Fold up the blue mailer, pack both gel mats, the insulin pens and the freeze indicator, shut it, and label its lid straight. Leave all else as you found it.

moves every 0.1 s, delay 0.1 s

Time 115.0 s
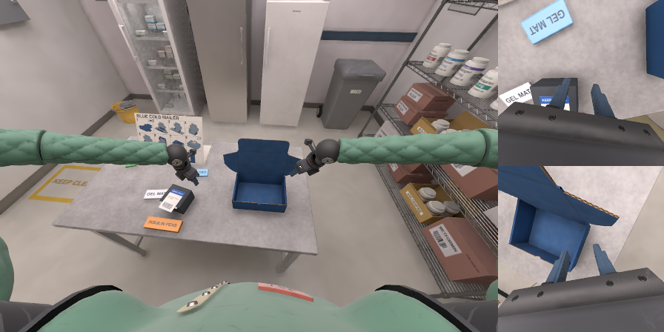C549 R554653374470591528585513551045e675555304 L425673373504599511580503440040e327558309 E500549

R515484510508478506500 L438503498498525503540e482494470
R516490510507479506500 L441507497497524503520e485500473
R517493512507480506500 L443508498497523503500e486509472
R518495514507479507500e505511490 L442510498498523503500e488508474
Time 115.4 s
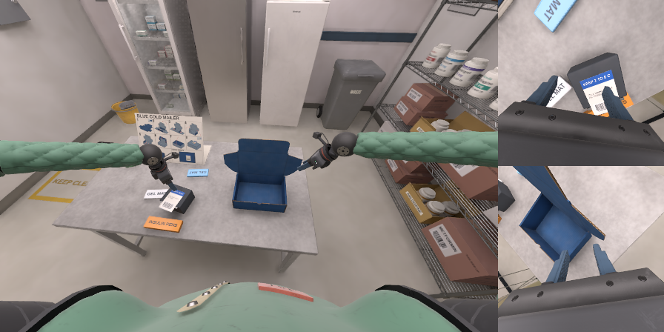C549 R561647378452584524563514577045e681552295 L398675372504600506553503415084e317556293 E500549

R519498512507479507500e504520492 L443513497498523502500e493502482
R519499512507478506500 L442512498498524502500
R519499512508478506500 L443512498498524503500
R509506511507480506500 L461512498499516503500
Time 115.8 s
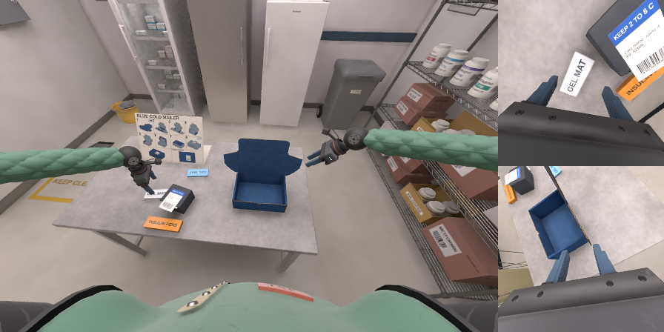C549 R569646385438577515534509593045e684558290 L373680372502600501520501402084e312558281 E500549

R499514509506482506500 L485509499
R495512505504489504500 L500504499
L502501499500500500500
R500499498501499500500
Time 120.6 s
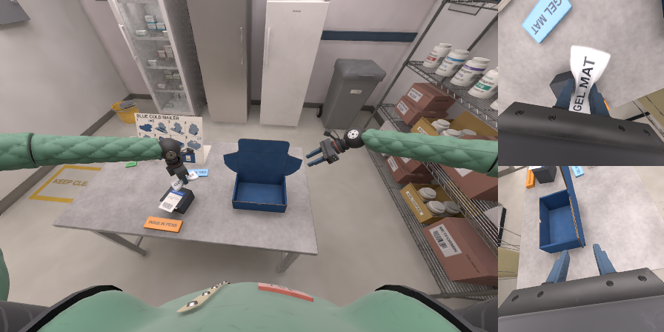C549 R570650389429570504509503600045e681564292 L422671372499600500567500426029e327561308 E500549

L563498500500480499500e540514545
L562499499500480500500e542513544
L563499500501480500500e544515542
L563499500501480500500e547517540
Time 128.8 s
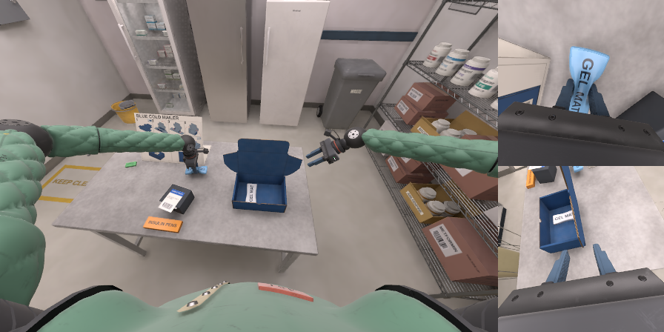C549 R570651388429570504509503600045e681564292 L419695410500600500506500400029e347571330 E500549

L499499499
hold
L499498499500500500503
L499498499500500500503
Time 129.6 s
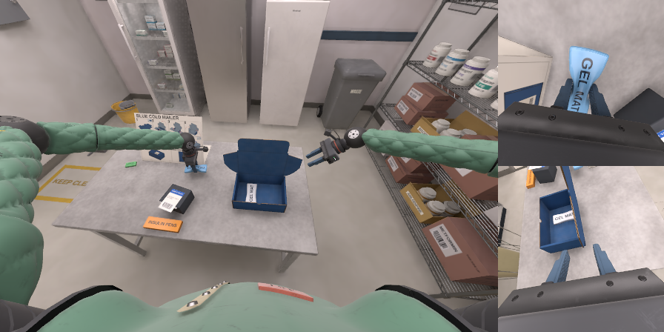C549 R570650388429570504509502600045e681564292 L419693410499600500505500400032e347570330 E500549

L499498499500500499490
hold
L499498499500500500509
hold
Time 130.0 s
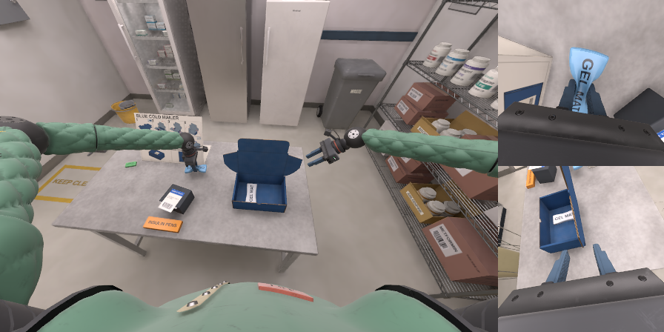C549 R570650388429570504509503600045e681564292 L419693410500600500505500400022e346570330 E500549

hold
L499499498501500500497
hold
hold
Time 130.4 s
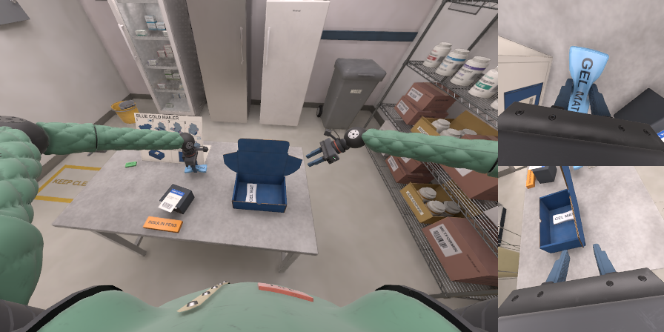C549 R570650388429570504509503600045e681564292 L419693410500600500505500400031e346570330 E500549

hold
L517485481500493500500
L534472463500485500500
L540467455500480500500e500491501
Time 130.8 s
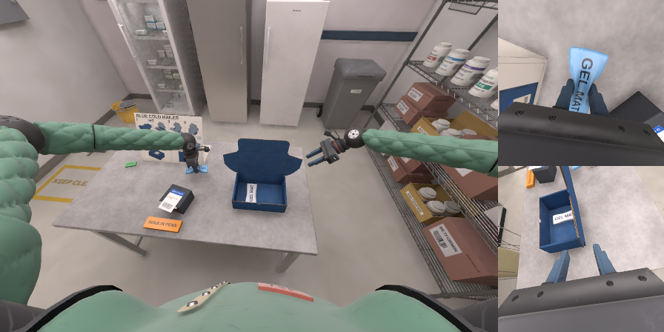C549 R570650388429570504509503600045e682564291 L424689404500600500513500401029e346569329 E500549

L540469455499478500500e503492504
L542470456500476500500e505494506
L545473457500475500500e510498510
L549478460499476499500e516501515
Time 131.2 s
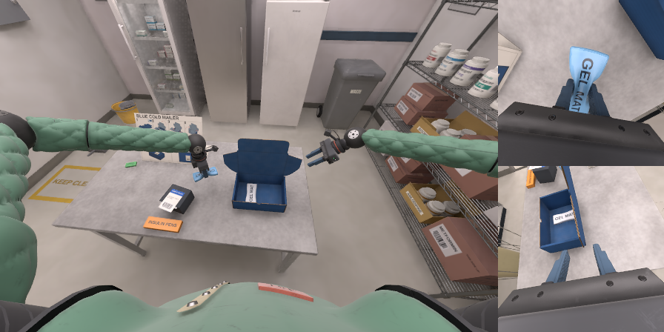C549 R570650388429570504509502600045e681564292 L443676386499600501546501411029e344564329 E500549

L552484465499476499500e524505521
L556490470499476500500e534512527
L561495475500476500500e540517530
L563498481500476500500e547518532
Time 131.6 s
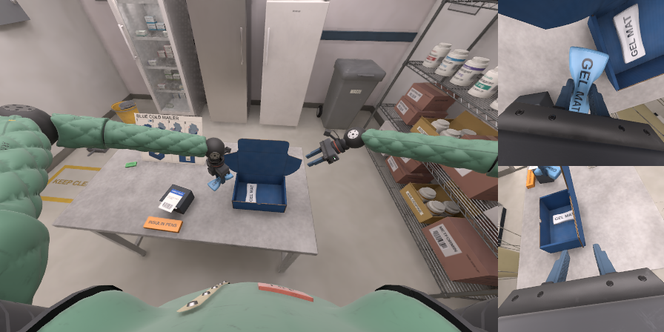C549 R570651389429570504509503600045e681564292 L467670372499600500575500434029e353566337 E500549

L564498488500476499500e552520531
L564499495500476499500e555520529
L564499500500475499500e558519527
L563500503500476499500e559521523
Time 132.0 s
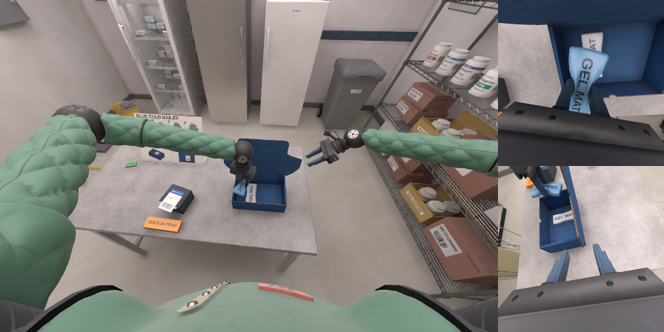C549 R570650388429570504509503600045e681564292 L495670368500600500594500466029e374573350 E500549

L561506504500478500500e559524519
L554522505500486500500e557528514
L540540504e548531507
L522553502501499499500e534534500
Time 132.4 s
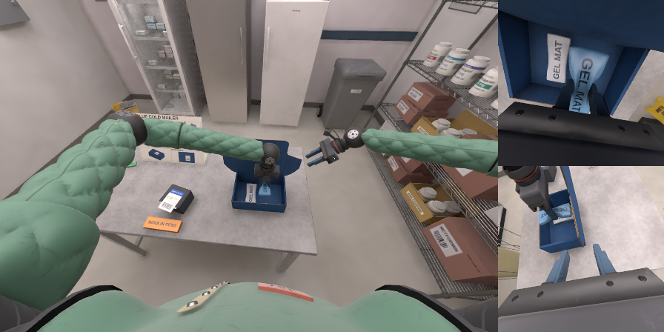C549 R569650388429570504509503600045e680564292 L520678371499600499600501491029e398582359 E500549

L507558500501500499500e520536494
L498545500e512528494
L497527499
L498513499
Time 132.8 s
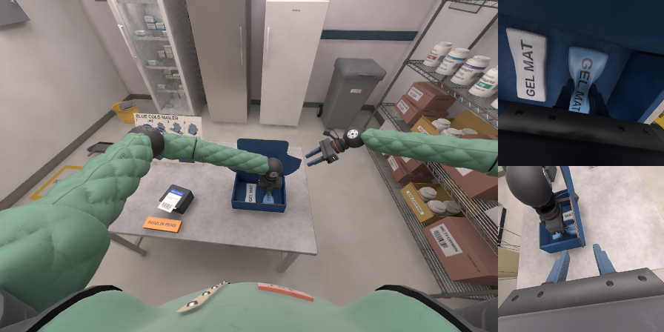C549 R569650388429570504509503600045e680564292 L524699371500600500600500492029e408595357 E500549

L499506499501500500540
L499501500501500500540
L498499499500500500540
L498499499500500500540
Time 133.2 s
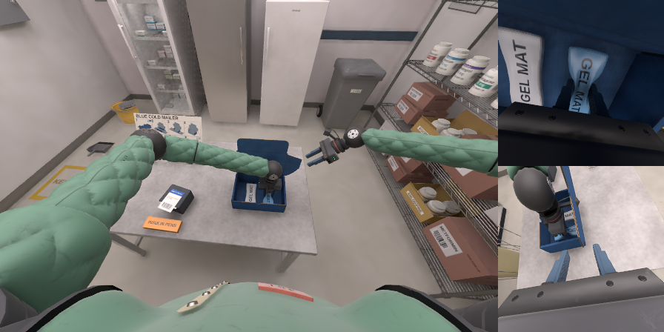C549 R569650388429570504509503600045e680564292 L525702371500600500600500492039e409598357 E500549

L499499499500500500520
L499499499
hold
hold
L499498499
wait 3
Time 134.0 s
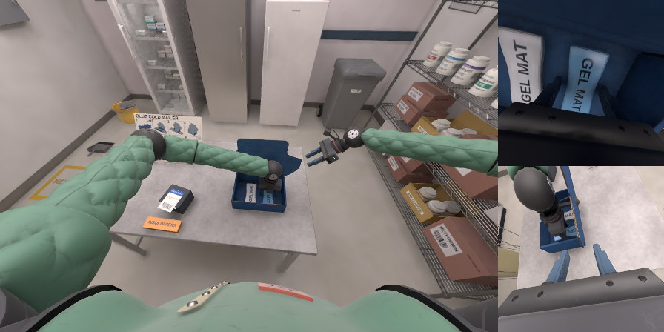C549 R569650388429570504509503600045e680564292 L524702371500600500600500492070e409598357 E500549

hold
Le507495503
Le512483508
Le516475511
Le518475511
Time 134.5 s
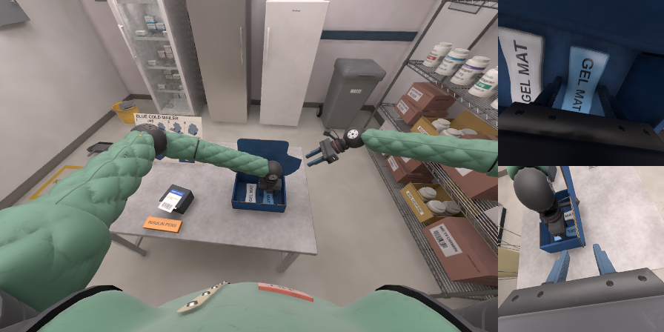C549 R569650388429570504509503600045e680564292 L524702371500600500600500492070e410594358 E500549

Le519473511
Le520473510
Le515483506
hold
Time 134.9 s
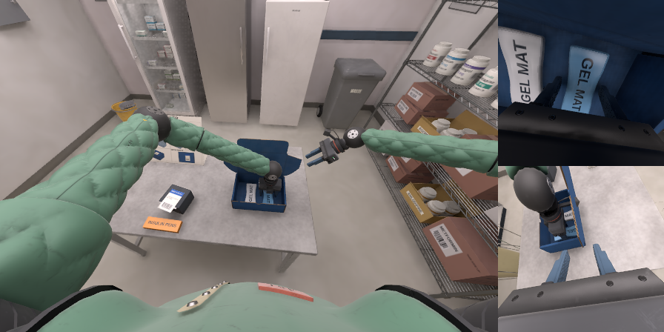C549 R569650388429570504509503600045e680564292 L524702371500600500600500492070e417581363 E500549

hold
hold
hold
hold
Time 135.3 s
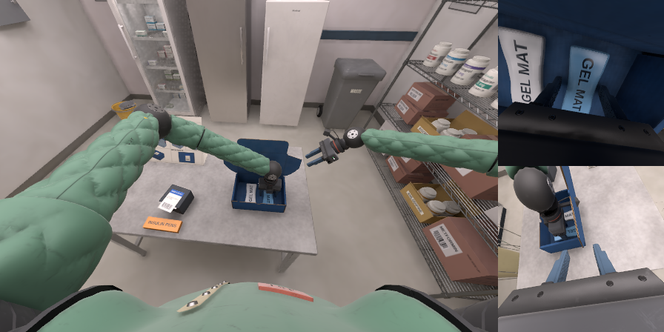C549 R569650388429570504509503600045e680564292 L524702371500600500600500492070e418579364 E500549

L499470499e499484503
L497442499500501500500e489467504
L489434496500502500500e480462502
L477441491500504500500e474463499
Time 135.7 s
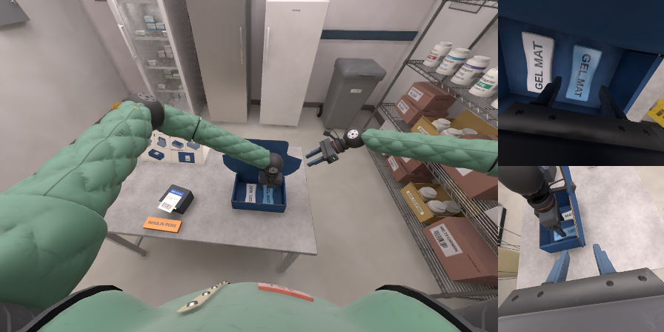C549 R569650388429570504509503600045e680564292 L523687371500600500600500491070e415571364 E500549

L459461487501511500500e463470494
L443482483501518501500e454480489
L435494481501521502500e452485486
L435498480501521502500e453486484
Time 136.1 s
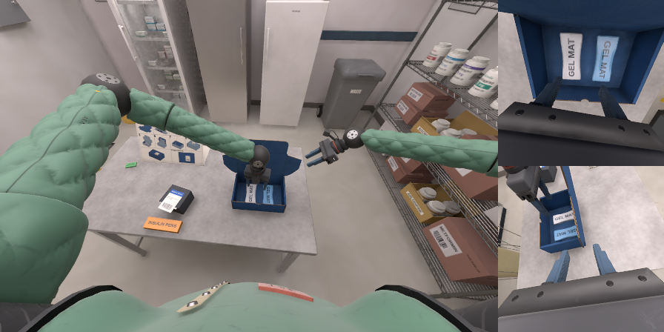C549 R569651388429570504509502600045e680564293 L504673365499600502596501471070e397556362 E500549

L436499480501521501500e451487480
L435499480501521501500e452487477
L434500479501521502500e453486475
L435499479501520502500e454486472
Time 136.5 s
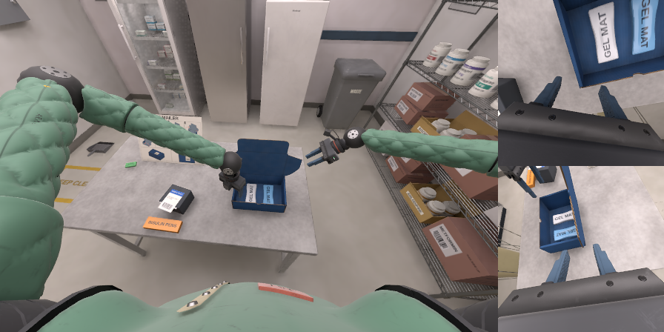C549 R569650388429570504509503600045e681564292 L477673357499600504582504443070e375549352 E500549

L434499480501520502500e453486468
L434500480501521501500e452487463
L436499481501520501500e455486461
L437501481501520502504e456487459
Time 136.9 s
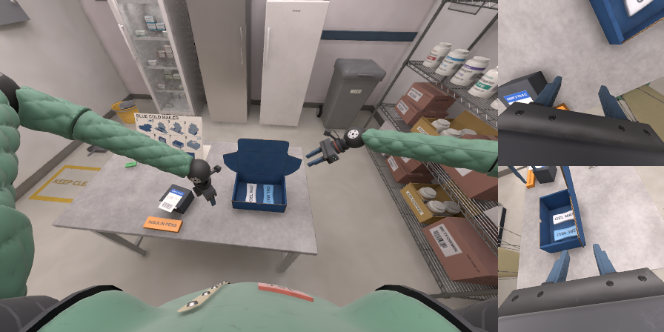C549 R570650388429570504509502600045e681564292 L449672348499600507560506420070e352542337 E500549

L441503482501519502500e461488460
L446504483501517501500e462498456
L447505483501517502500e457512446
L446507484501517502500e455519437
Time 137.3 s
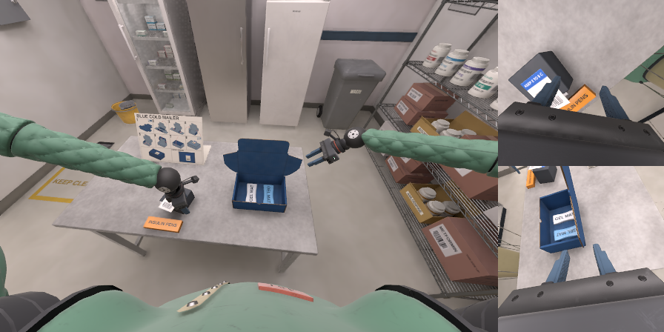C549 R570650389429570504509503600045e681564292 L424674341499600509535509407074e332539316 E500549

L447508484501517501500e459522432
L445509483501517501500e463523427
L446509484502517501500e471519429
L444509483502518501500e476518426
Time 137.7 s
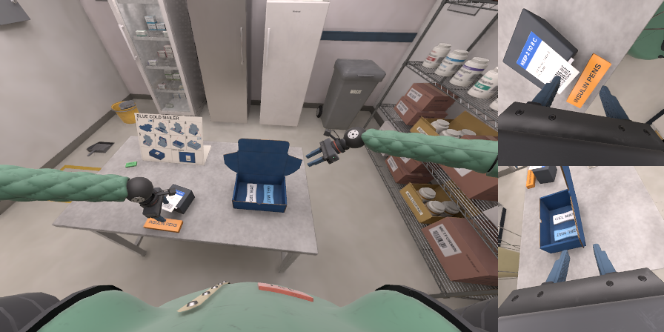C549 R570650389429570504509502600045e682565293 L401679334501599510510510401074e313548283 E500549

L444509483501519502500e482518427
L461508488501513502500
L484508494501506501500
L499506500
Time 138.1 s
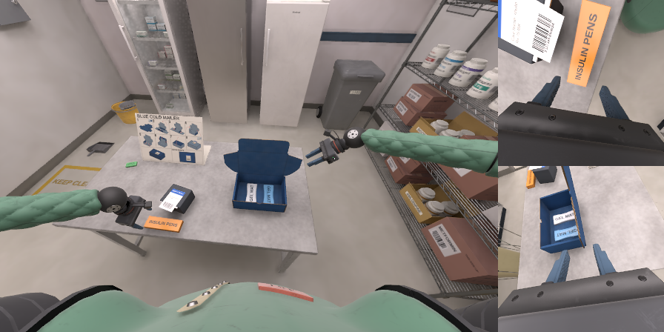C549 R570650390429571505509502600045e682565294 L381683329502599512488512402074e305556252 E500549

hold
hold
hold
hold
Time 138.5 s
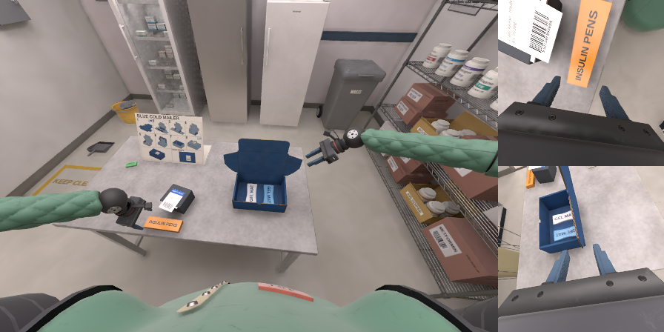C549 R570651389429570504509503600045e681565293 L381684329501599512487512402074e305556252 E500549

hold
hold
L501498499
hold
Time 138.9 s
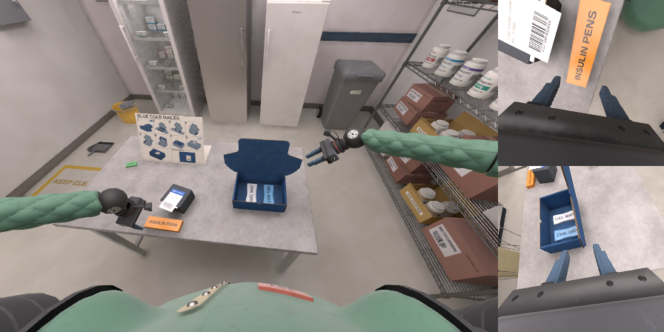C549 R570650390429570504509502600045e682565294 L381684329501599512487512402074e305556253 E500549

hold
hold
L507513500
L512528501
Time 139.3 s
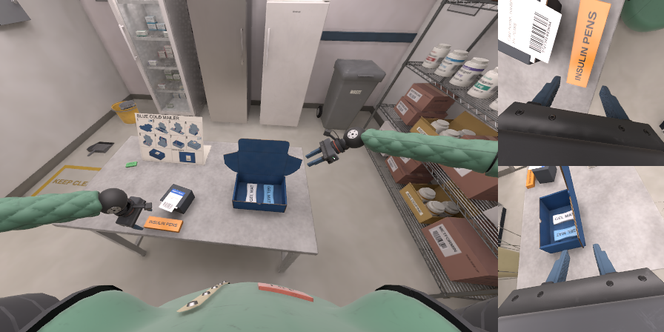C549 R570650389429570504509503600045e681565294 L382685329501599512487512402074e305556252 E500549

L511534503e511509547
L506532504e509518531
L504525502e507516522
L501515499e505509515
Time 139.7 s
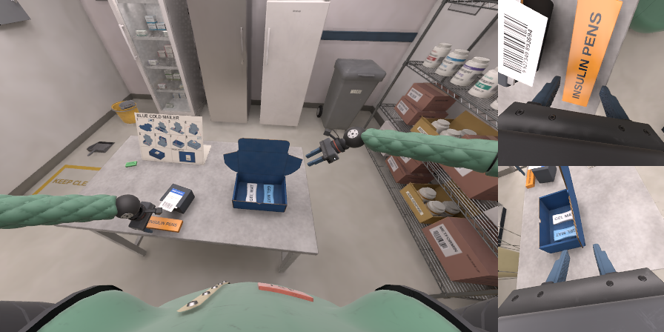C549 R570650389429570504509503600045e681564293 L385697330501599512487512402074e308559268 E500549

L500507498e503506509
Le502502507
hold
L500499500500500500497
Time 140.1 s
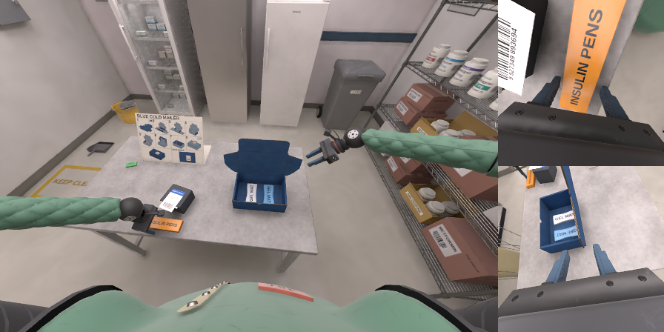C549 R570650389429570505509502600045e682565293 L386702330501599512487512402074e309562270 E500549

hold
hold
L501498499500500500497
hold
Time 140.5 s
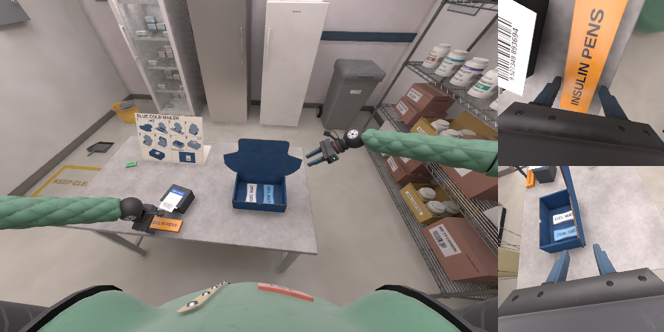C549 R570651389429570504509503600045e681565293 L386703330501599512487512402068e309562270 E500549

L500499499500500500497
L500499499
L500499499500500500497
hold
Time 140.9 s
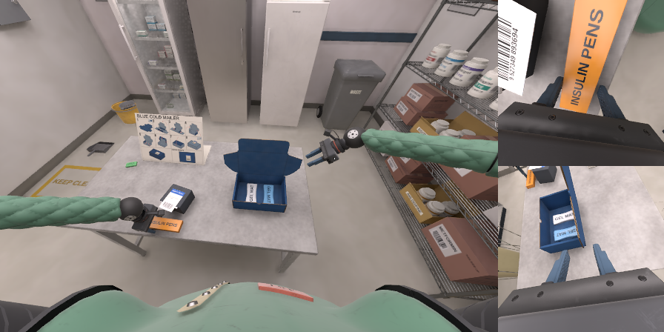C549 R570650389429570504509502600045e681565293 L386703331502599512487512402062e309562271 E500549

L500499499500500500497
hold
L500498499500500500497
hold
